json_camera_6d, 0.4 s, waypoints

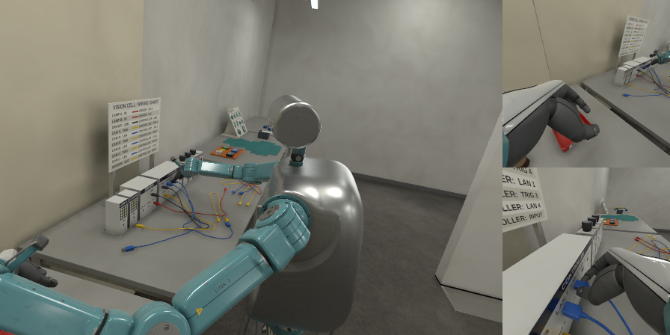R -395 66 1531, -73 57 38, 26 -29 92, 2, tips 14 35 123, 16 60 125, 7 45 62. L -421 225 609, 25 57 78, 83 28 -47, 16, tips 15 -25 124, 16 -68 125, 7 -43 74. Base. Camera 694, 14 -94 -31
{"right": {"position": [-0.395, 0.066, 1.531], "rotation": [-0.633, -0.772, -0.061, 0.260, -0.286, 0.922], "gripper": 0.002, "thumb": [0.014, 0.035, 0.123], "index": [0.016, 0.060, 0.125], "middle": [0.007, 0.045, 0.062]}, "left": {"position": [-0.421, 0.225, 0.609], "rotation": [0.492, -0.771, 0.404, 0.834, 0.284, -0.474], "gripper": 0.016, "thumb": [0.015, -0.025, 0.124], "index": [0.016, -0.068, 0.125], "middle": [0.007, -0.043, 0.074]}, "base": [0.000, 0.000, 0.000]}

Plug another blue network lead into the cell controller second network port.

{"right": {"position": [-0.394, 0.066, 1.530], "rotation": [-0.628, -0.775, -0.069, 0.250, -0.285, 0.925], "gripper": 0.000, "thumb": [0.018, 0.051, 0.117], "index": [0.019, 0.043, 0.118], "middle": [0.007, 0.045, 0.062]}, "left": {"position": [-0.423, 0.225, 0.610], "rotation": [0.491, -0.772, 0.404, 0.834, 0.283, -0.474], "gripper": 0.016, "thumb": [0.015, -0.025, 0.124], "index": [0.015, -0.068, 0.125], "middle": [0.007, -0.043, 0.074]}, "base": [0.000, 0.000, 0.000]}
